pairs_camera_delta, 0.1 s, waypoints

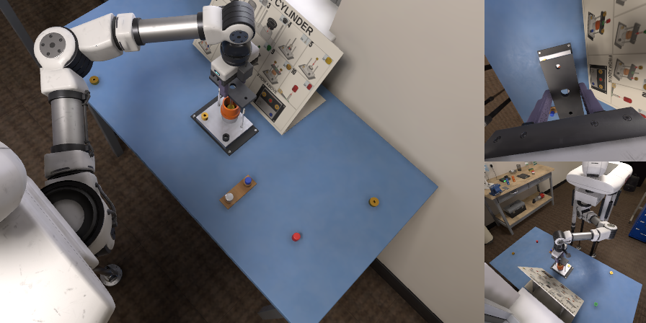R -23 -194 988, -7 38 92, 72 -62 31, 52. Base. Camera 1021, 8 -38 -92

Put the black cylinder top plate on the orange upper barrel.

position x=-1 y=+3 z=+7 rotation rx=+0.0 ry=+0.3 rz=+0.7 grip=-9 | base forward=+0 left=+0 turn_left=+0.0
